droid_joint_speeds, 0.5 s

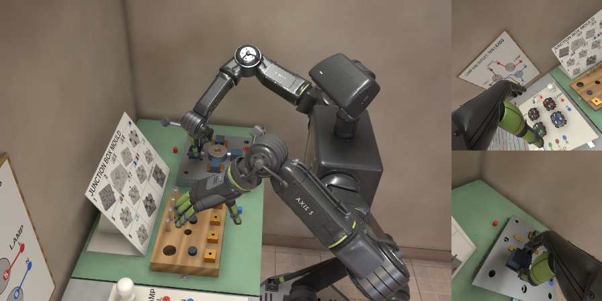R joints 111 28 -125 96 -87 98 -23, 474 -238 135, -1 0 -100, -10 -99 0, 28, tips 15 25 124, 23 68 125, 7 68 125, -10 42 56, -22 42 51. L joints 13 114 31 103 112 -89 24, 353 390 471, 0 0 -100, -100 0 0, 96, tips 15 12 123, 21 -106 124, 4 -106 125, -13 -107 122, -28 -104 102. Torso joints 422. Base. Camera 278 1019 1173, 6 -77 -63, -99 -10 3

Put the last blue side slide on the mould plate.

[-0.11, 0.33, -0.04, -0.07, -0.57, -0.30, -0.73, 0.86, 0.000, 0.000, 0.000, 0.000, 0.000, 0.000, 0.000, 0.000, 0.000, 0.000, 0.000, 0.000, 0.000, 0.000, 0.000, 0.00, 0.00, 0.00, -0.01, 0.00, 0.00, -0.01, 0.00, 0.000, 0.000, 0.000, 0.000, 0.000, 0.000, 0.000, 0.000, 0.000, 0.000, 0.000, 0.000, 0.000, 0.000, 0.000, -0.003, 0.000, 0.000, 0.000]
